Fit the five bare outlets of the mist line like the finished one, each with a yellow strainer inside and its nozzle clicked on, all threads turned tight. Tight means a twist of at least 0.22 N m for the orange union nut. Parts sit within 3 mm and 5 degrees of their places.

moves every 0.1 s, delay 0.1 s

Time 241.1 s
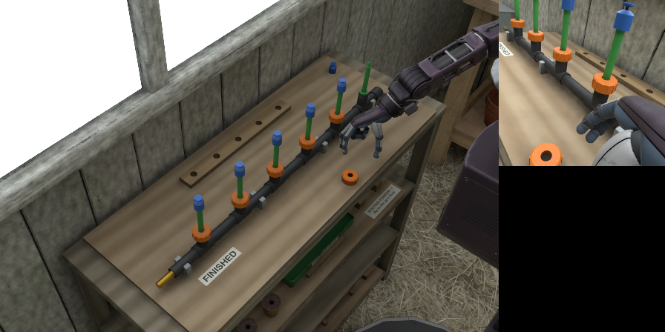C547 R569751490491587451402500519061t512503605i520576605m505576605r492534555l482533550e655692532

R489511488500500500500
R495504495
hold
R500500499
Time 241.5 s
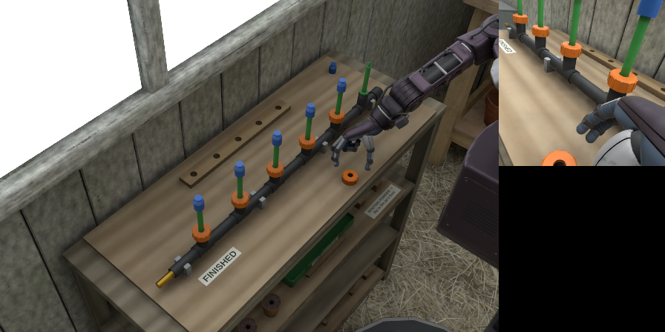C547 R567754487491587451402500519061t512503605i520576605m505576605r492534555l482533550e650694533

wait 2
R499507495t500505500i500494500m500495500
R498513491
R498516490i500494500m500495500
R498514491t500504500i500494500m500495500
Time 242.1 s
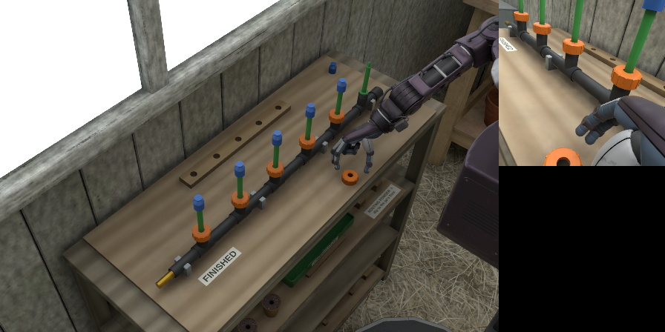C547 R566757485491587451402500519052t512506605i520571605m505572605r492534555l482533550e648698533

R499508494t500504500i500494500m500495500
Rt500504500i500495500m500495500
Rt500504500i500495500m500495500
Rt500504500i500495500m500495500
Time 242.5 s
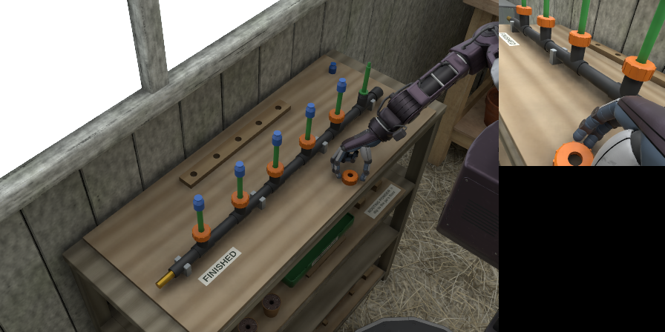C547 R566760483491587451402500519042t512511605i520565605m505566605r492534555l482533550e648701533

R500500499t500504500i500496500m500495500
Rt500504500i500496500m500495500
Rt501500500i500501500m500495500
Rt501503500i500499500m500499500
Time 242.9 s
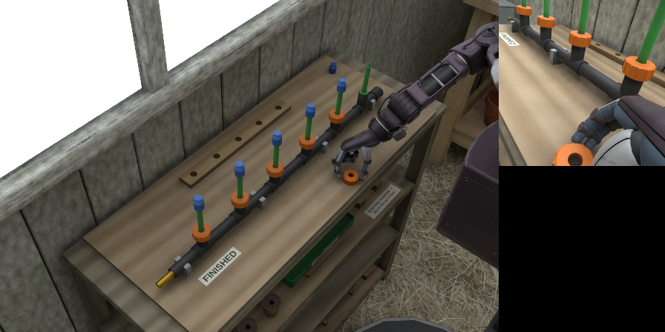C547 R566760483491587451402500519035t512513605i520561605m505561605r492534555l482533550e648701533

Rt501509499i500497500m500498499r500500499l501500499
R500498499t500516497i499493499m500495498r500500497l501500498
R502488500t500516497m500494498
R504475502500501500500t500511498l501500498
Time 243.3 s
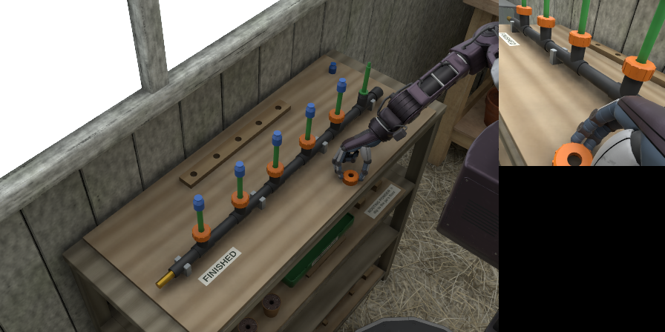C547 R566760483491587451402500519033t513515604i520561605m505561605r492534554l482533548e648700533

R511463508500502500500r500500498l500500498
R517457515500503500500r500500498e533470495
R522457525500504500500t501512498m500493498r500500498l500500498e543472491
R524461532500504500500t501514497i500492498r500500498e546481487
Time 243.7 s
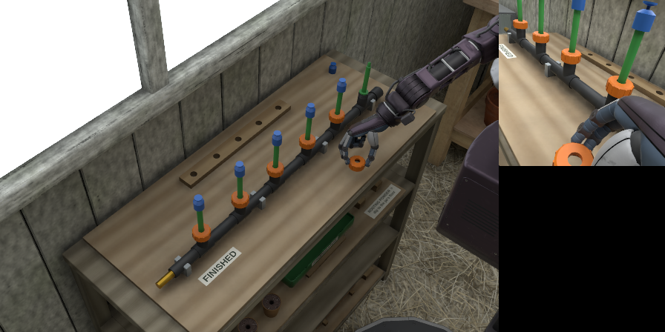C547 R571746488489587451402500522033t512515604i520560605m505560605r492534551l482533546e660689531

R524467537500503500500t501515497m500492498r500500498l500501498
R523470541500503500500t501516497i499491498r500500498
R520473543500503500500r500501498
R517473545500503500500l500501499
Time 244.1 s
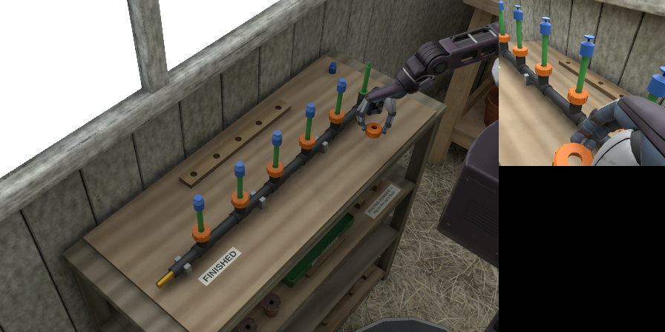C547 R580733503486587452404500527032t512515604i520560605m505560605r492534549l482534544e676689526

R513471546500503500500
R510470546500503499500
R506469545500503499500i499492499r499501499l500501499
R502469545500503500500
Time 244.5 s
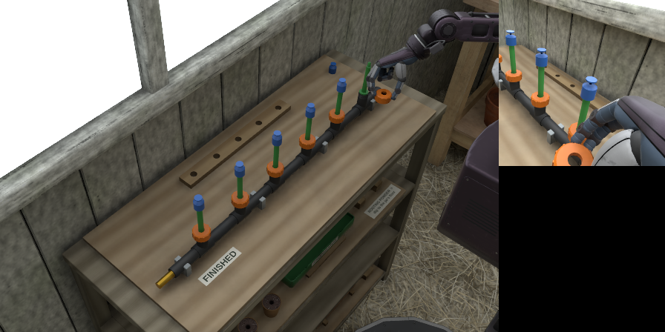C547 R585722522484587452405500531032t512515604i520560605m505560605r492535548l482535543e679688524

R495473544500504500500
R489481541e480487508
R484495531501502500500t501515497i499493498m500493498e479489508
R483506520t501516497i499492498e481493507
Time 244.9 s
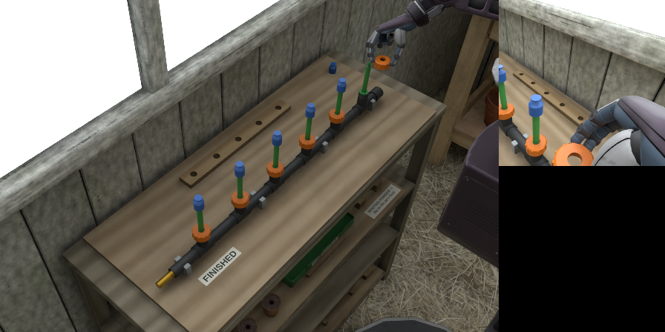C547 R583712539483586453406500535032t512515604i520560606m505560605r491536547l482535543e672684527

R489508509
R495504503500501500500t501514497i499493498
Rt501511498i499494498m500495498
R500500498i499494499
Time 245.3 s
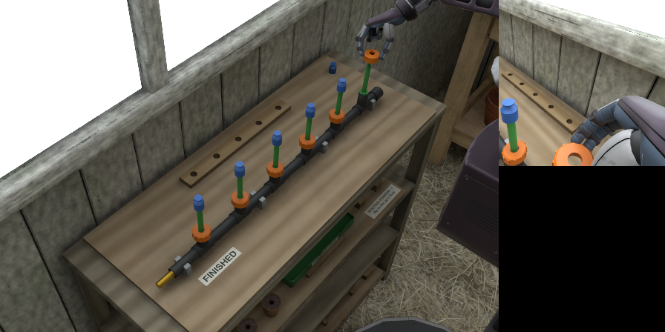C547 R579715543482586453406500535033t512515604i520560605m505560605r491536547l482535543e669683528

hold
R500504498502500499500i500495499m500495499
R499514499503500499500
R499522499504500499500
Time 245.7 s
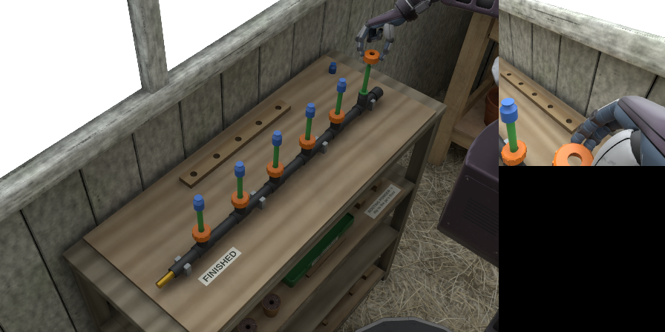C547 R579716543482587454407500536033t512514604i520560605m505560605r491536547l482535543e669684528

R499527499
R499529498
R499532498
R500533499
